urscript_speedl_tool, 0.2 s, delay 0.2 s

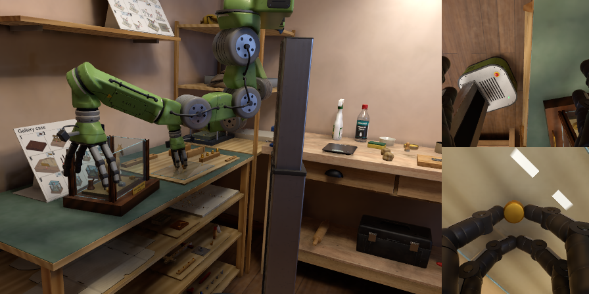R -177 497 1679, 16 99 6, 36 0 -93, 17, tips 18 -17 146, 18 15 146, -18 6 146, -18 -5 146. L -339 311 926, 0 100 0, -87 0 49, 126, tips 18 74 147, 18 -74 147, -18 -74 147, -18 74 147. Base. Camera 1356, 1 23 97, 100 -4 0

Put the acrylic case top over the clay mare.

speedl(in_tool([-0.090, -0.025, -0.206, 0.04, -0.06, -0.09]), a=5) # right
rq_move(251) # right
set_thumb([0.000, 0.017, -0.008]) # right
set_index([0.000, -0.023, -0.014]) # right
set_middle([0.000, -0.023, -0.015]) # right
set_ring([0.000, 0.023, -0.014]) # right
speedl(in_tool([0.000, 0.000, 0.000, 0.00, 0.00, 0.00]), a=5) # left
rq_move(0) # left
set_thumb([0.000, 0.000, 0.000]) # left
set_index([0.000, 0.000, 0.000]) # left
set_middle([0.000, 0.000, 0.000]) # left
set_ring([0.000, 0.000, 0.000]) # left
set_base([0.000, 0.000, 0.00])
